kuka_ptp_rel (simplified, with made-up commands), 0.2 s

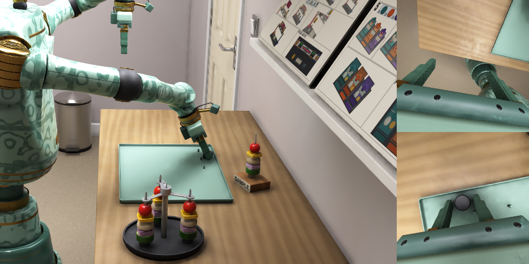R joints 83 -15 -109 40 -130 67 49, 613 78 21, 45 1 -89, 2 -100 0, 44. L joints 108 75 -75 124 163 -142 107, 348 342 302, 0 0 -100, 0 -100 0, 110. Torso joints 356. Base. Camera 312 -1795 771, 13 93 -34, 99 -12 5

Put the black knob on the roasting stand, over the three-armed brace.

R: PTP_REL {A1 -0.04, A2 -0.17, A3 0.07, A4 -0.39, A5 0.13, A6 0.01, A7 -0.29}
R: GRIP(4.3)
